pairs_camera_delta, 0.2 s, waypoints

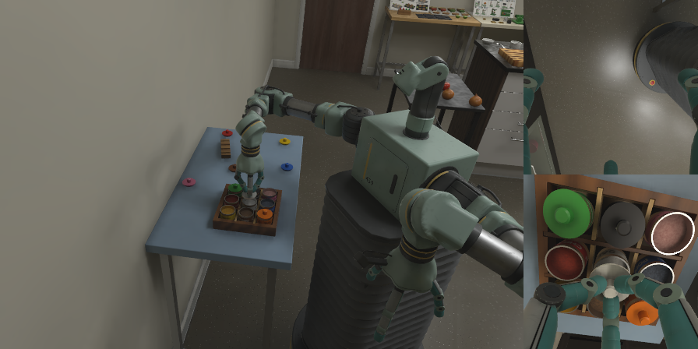R -42 54 1344, -4 83 56, 89 28 -36, 10, tips 0 -13 146, 11 6 145, -11 7 146. L 266 259 779, -4 82 57, -39 -54 75, 142, tips 0 82 147, 71 -41 147, -71 -41 147. Base. Camera 908, 4 -82 -57

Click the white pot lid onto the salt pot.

R: position x=+1 y=+10 z=+6 rotation rx=+0.8 ry=-1.4 rz=+1.2 grip=-10 thumb thumb_x=+0 thumb_y=+12 thumb_z=-7 index index_x=-13 index_y=-7 index_z=-8 middle middle_x=+14 middle_y=-8 middle_z=-8 | L: position x=+0 y=+0 z=+0 | base forward=+0 left=+0 turn_left=+0.0
